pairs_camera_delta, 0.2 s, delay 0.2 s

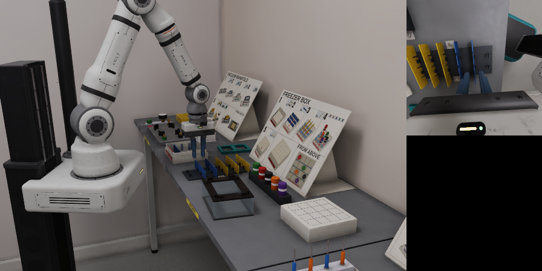R -17 67 1489, 2 96 29, -95 10 -30, 22. Base. Camera 1410, -3 -96 -28

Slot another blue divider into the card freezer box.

position x=+0 y=+3 z=+1 rotation rx=-0.2 ry=+0.0 rz=-0.2 | base forward=+0 left=+0 turn_left=+0.0
